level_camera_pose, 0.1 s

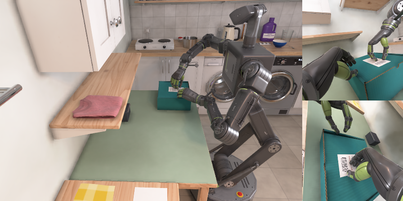R 190 695 1363, -1 100 -1, -66 -1 -75, 19, tips 15 29 124, 20 63 125, 4 63 125, -13 66 122, -28 67 109. L 199 680 1212, -38 59 71, 70 69 -20, 17, tips 14 -31 125, 21 -62 125, 4 -63 125, -12 -63 121, -28 -65 109. Base. Camera 1625, -1 51 86, 100 3 0
R548674591499600499434499425019t500500500i500500500m500500500r500500500l500500500 L550670553462559571570569480017t500500500i500500500m500500500r500500500l500500500 B500500500

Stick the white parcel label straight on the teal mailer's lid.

R544674591499600499434499425021t498500500i500502500m500503501r500499500 L550671553462559571570569480027t499510501i500499500
